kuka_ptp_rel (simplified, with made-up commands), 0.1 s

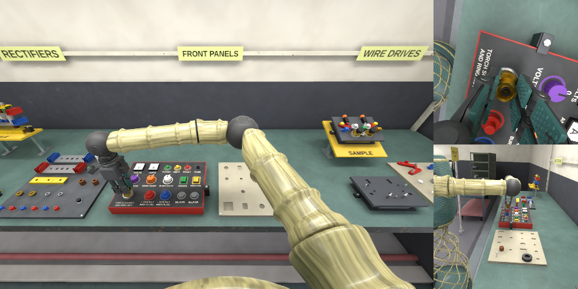R joints 88 2 88 89 -91 -88 9, 647 271 908, 0 0 -100, 98 -21 0, 25. Torso joints 623. Base. Head -12 38. Camera 123 -18 1486, 77 -16 -61, -21 -98 0

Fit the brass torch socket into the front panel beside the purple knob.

PTP_REL {A1 -0.01, A2 -0.01, A3 -0.06, A4 -0.04, A5 0.00, A6 0.06, A7 -0.03}
GRIP(0.1)
